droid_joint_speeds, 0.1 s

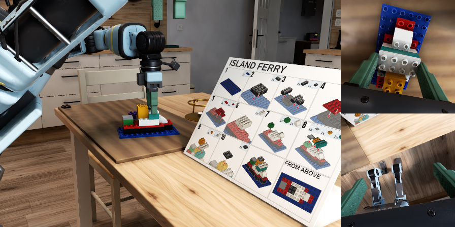R joints 167 39 -85 97 128 -115 68, 417 -199 371, 0 0 -100, 0 -100 0, 110. L joints 138 41 -96 108 99 -88 60, 502 176 94, 1 -1 -100, -12 -99 1, 63. Torso joints 263. Base. Camera 190 -823 341, 34 91 -25, 94 -35 0

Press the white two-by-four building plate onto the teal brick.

[0.01, 0.02, 0.01, 0.04, 0.01, 0.01, 0.02, 0.00, 0.17, 0.00, -0.04, 0.02, 0.12, -0.02, -0.01, 0.53, 0.003, 0.000, 0.000, 0.00]
